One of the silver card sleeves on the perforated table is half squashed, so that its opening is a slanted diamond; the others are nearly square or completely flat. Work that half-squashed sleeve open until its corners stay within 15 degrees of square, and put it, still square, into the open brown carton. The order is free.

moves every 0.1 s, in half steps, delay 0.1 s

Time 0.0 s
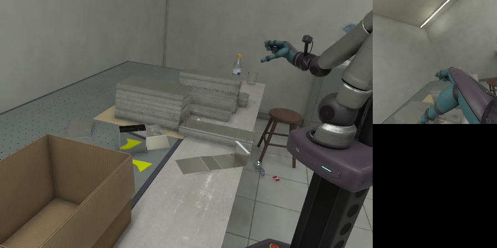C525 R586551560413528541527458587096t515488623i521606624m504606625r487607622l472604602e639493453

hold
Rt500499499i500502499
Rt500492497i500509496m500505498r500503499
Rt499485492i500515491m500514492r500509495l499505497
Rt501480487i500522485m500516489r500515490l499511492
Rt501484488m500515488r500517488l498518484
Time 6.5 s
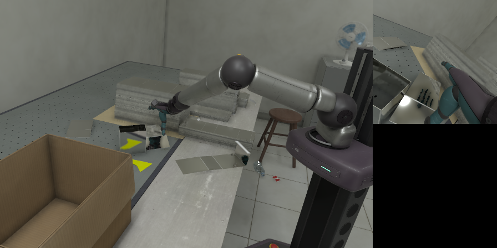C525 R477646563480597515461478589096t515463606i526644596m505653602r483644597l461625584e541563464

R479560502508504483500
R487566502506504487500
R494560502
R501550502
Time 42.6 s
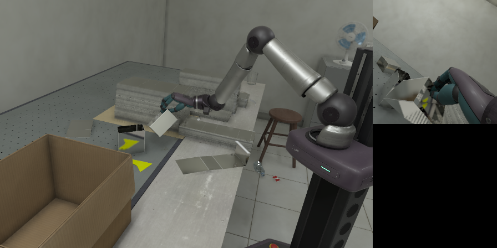C525 R487622560428569504431428503000t515543624i520554626m504554625r487552622l472552609e571532524

R517444489
R513458491
R508476494
R505488497t500508497i500491496m500499499r500497499
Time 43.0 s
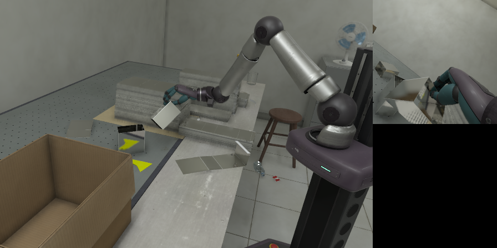C525 R489615559428569504431428503000t515543624i520554626m504554625r487552622l472552609e574526521

hold
hold
hold
R494482480499500498500t501510497r501497499
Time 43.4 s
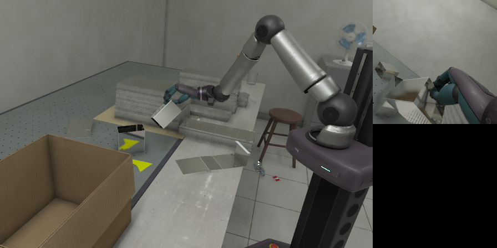C525 R489614559428569504431428503000t515542624i521554626m504554624r487551622l472552609e575525521

R487462458t501511496
R475440433498502497500i499491496
R470430419498504497500i499490496r501497498
R466422410498506494500m500499499
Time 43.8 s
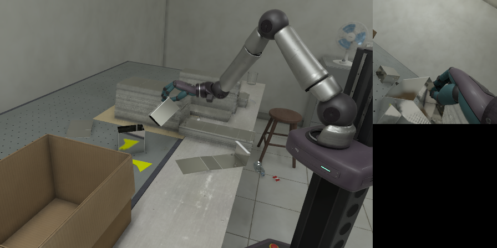C525 R486606550429570504430429505000t515543624i521554626m504554624r488551622l472552609e576518513

R465418403498504494500t500510496
R465414401498504494500
R465414401497504495500
R464414399497506495500r500499499
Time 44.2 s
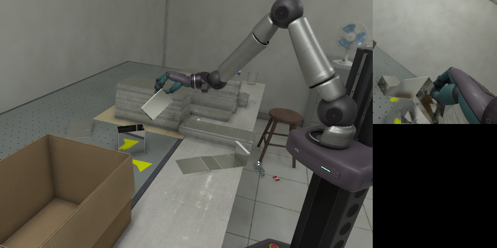C525 R479592533432573505428432508000t515543624i521554626m504553623r488550621l472552609e582507500

R464414399497506495500
R463418397498504494500
R462424396498504494500
R460432390498504494500
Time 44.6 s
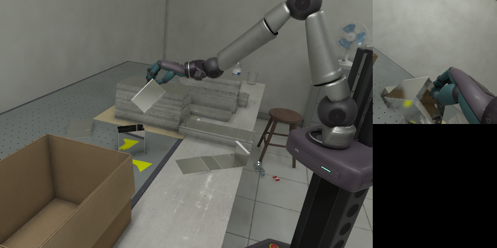C525 R473580517434575506426434511000t515543624i521554626m504554623r488551621l472552609e587501490

R458438386497506495500
R457446382496506493500
R456454383496506493500
R455464379498504494500
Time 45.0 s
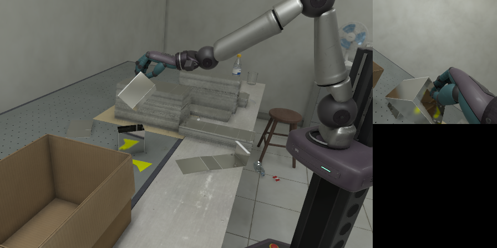C525 R466569498437578506424437515000t515543624i521554626m504554623r488551621l472552609e591498479

R455474379498504494500
R453484375498506494500
R453488375497506495500
R453494372497506495500
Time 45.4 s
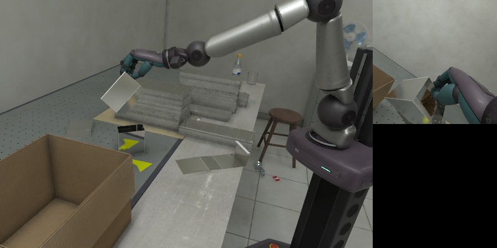C525 R456566474441581507421441518000t515543624i521554626m504554623r488551621l472552609e587501456

R453496372497504495500
R453496372497504495500
R453494372497504495500
R453494372498506497500
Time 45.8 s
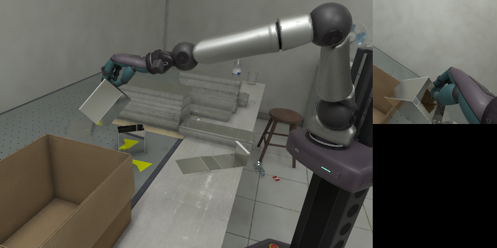C525 R447565452445583507420445522000t515543624i521554626m504554623r488551621l472552609e583515429

R453496375499506496500
R454498377499506496500
R456498383497504495500t500509497
R460500397497504495500
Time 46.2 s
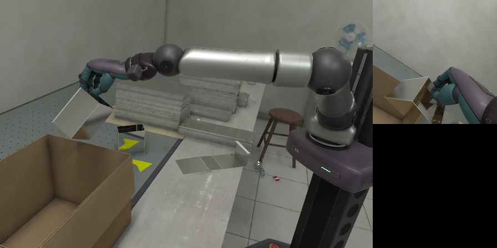C525 R439565429448585508418448525000t515543624i521554626m504554623r488551621l472552609e578537412

R466500412498504497500
R473502434
R479500451499502498500
R489500476
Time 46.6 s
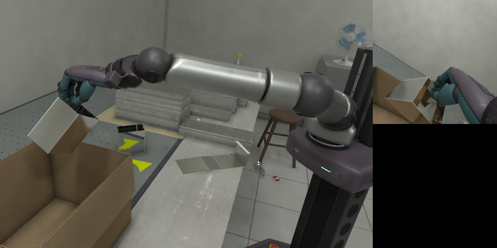C525 R434566415450586508418449527000t515542624i521554625m504554623r488551621l472552609e571547412

R496498491
hold
hold
hold
hold
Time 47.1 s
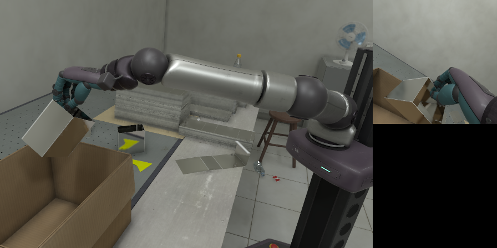C525 R433566414450586508418450527000t515542624i521554625m504554623r488551621l472552609e570548413

hold
R501498504
R502496506
hold
R501498504
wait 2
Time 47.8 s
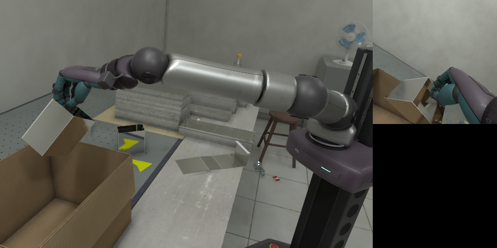C525 R433565414450586508418450527000t515542624i521554625m504554623r488551621l472552609e570548413

R502498503
R501510504499500498500
R499532506497500495500
R494562506493500490500
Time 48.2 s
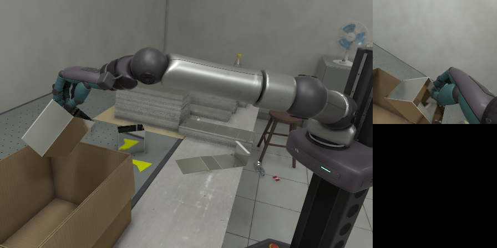C525 R433567414451587507417451527000t515542624i521554625m504554623r488551621l472552609e570548413

R491586508491500487500
R488600508490498485500
R487606509489498483500
R487608509491498482500
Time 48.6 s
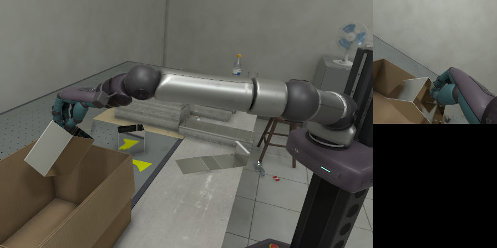C525 R431582415457590503414458529000t515542624i521554625m504554623r488551621l472552609e567551414

R488610511491498482500
R489610509491498482500
R489612509489498483500
R488610508489500483500
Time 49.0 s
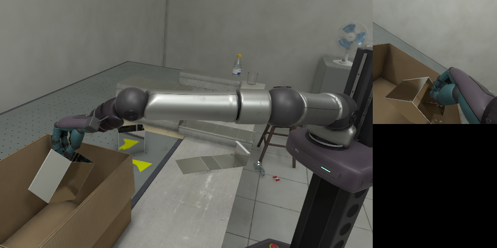C525 R429604416469595497409471530000t515542624i521554625m504554623r488551621l472552609e560559420

R487610509489500483500
R489602509492498484500
R491592508490498485500
R493576507492498488500
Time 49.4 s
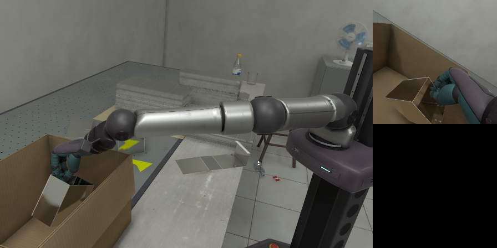C525 R427621417477597492407481531000t515542624i521554625m504554623r488551621l472552609e554566425

R494562506493500490500
R496550505496500493500
R498542504496500493500
R499532503497498495500
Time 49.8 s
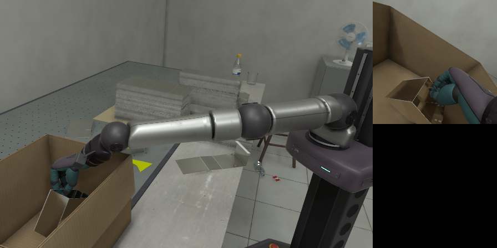C525 R426633417483598488406488531000t515542624i521554625m504554623r488551621l472552609e548575434

hold
hold
hold
Ri500489495r500497499
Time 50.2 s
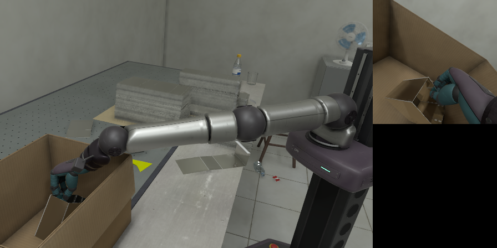C525 R426635417485598487405490531000t515542624i521554625m504554623r488551621l472552609e547577436

hold
hold
hold
R504498499i498491496r501496498
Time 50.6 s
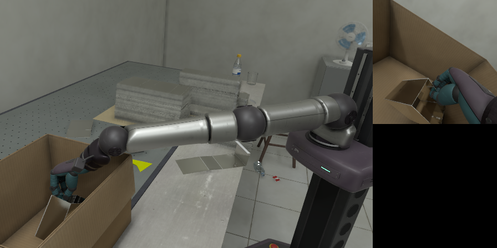C525 R426635417485598487405489531000t515542624i522553625m504553623r487551621l472552609e547577436

hold
hold
hold
Rt500508497i500492497r500498499
